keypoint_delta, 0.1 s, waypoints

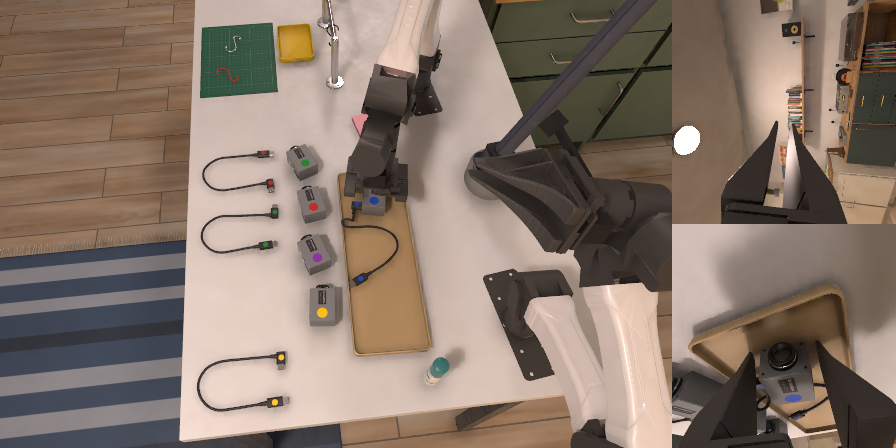R 84 842 549, -3 96 -27, 99 0 -11, 65. L 166 452 322, -98 -17 -2, -16 95 -28, 14. Camera 859, 1 87 49, 100 -1 0

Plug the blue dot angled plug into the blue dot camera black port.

R500497503502500499502499499 L500501500500500501500500502
